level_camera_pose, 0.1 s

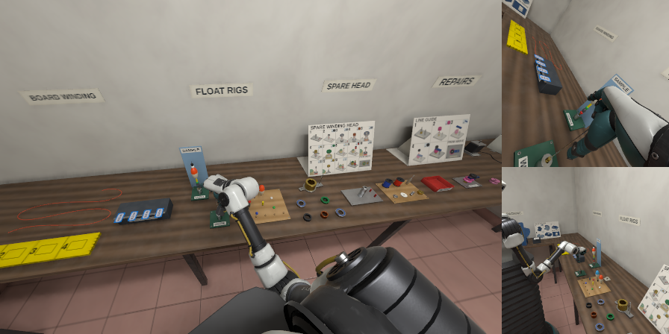R -169 555 453, -34 90 26, -79 -42 45, 72, tips 15 -12 123, 15 106 124, 7 44 74, -10 41 66, -21 39 60. Base. Head -34 40. Camera 708, 1 66 75, 100 -1 0
R458639363466590526421458545072t500500500i500500500m500500500r500500500l500500500 B500500500 E500500

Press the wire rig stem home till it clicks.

R458641363466591526421458545072t500500501i500500501l499500499
